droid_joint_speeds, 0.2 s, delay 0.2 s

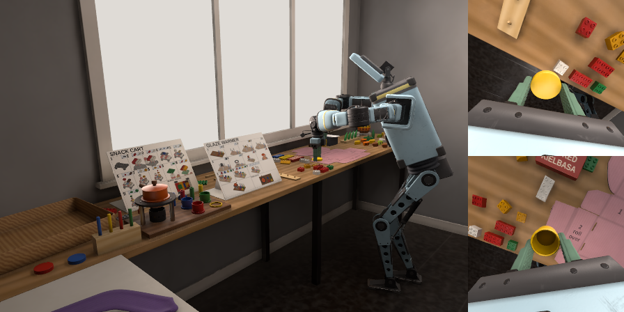R joints 116 10 -95 99 -98 82 -102, 463 32 147, 16 5 -99, 20 -98 -1, 48. L joints 118 67 -103 113 88 -80 39, 445 347 109, 0 0 -100, -13 -99 1, 56. Torso joints 430. Base. Camera 81 2316 584, 40 -89 -22, -92 -40 -4

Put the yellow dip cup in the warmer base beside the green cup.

[-0.01, -0.01, 0.00, -0.04, 0.00, -0.01, -0.03, 0.58, -0.01, -0.02, 0.00, -0.04, 0.01, 0.01, -0.02, 0.52, 0.000, -0.201, 0.085, 0.00]
